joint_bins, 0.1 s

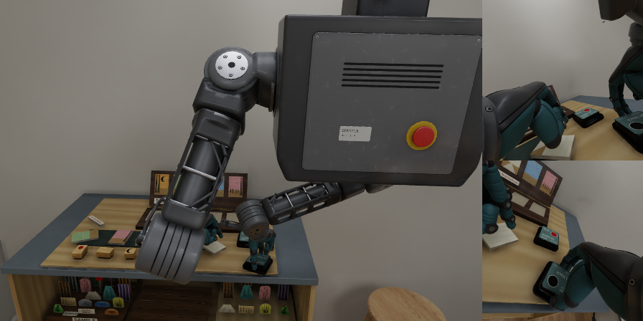R joints 40 -17 -113 72 16 -98 129, 258 174 34, 0 -1 -100, 93 -37 1, 60, tips 15 10 125, 23 86 125, 6 86 125, -10 41 61. L joints -39 15 17 99 120 -46 -94, 320 302 70, 45 -51 -74, -78 18 -60, 0, tips 21 -44 80, 17 -48 124, 6 -43 74, -10 -40 66. Torso joints 590. Base. Camera -620 209 652, 95 3 -33, 4 -100 2

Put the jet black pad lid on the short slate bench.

128 128 128 129 128 128 128 122 128 128 128 128 128 128 128 128 128 128 129 127 128 128 128 128 128 128 128 0 128 128 128 128 128 128 128 128 128 128 128 128 128 128 128 128
